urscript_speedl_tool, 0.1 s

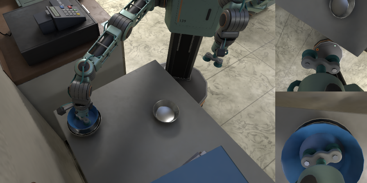R -246 806 395, -16 97 -21, -80 0 59, 0. L 288 593 547, -6 100 -1, -79 -5 61, 40. Camera 854, -1 83 56, 100 1 0

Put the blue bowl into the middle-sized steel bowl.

speedl(in_tool([-0.024, 0.002, 0.081, 0.00, 0.00, 0.00]), a=5) # right
rq_move(255) # right
speedl(in_tool([0.000, 0.000, 0.000, 0.00, 0.00, 0.00]), a=5) # left
rq_move(0) # left
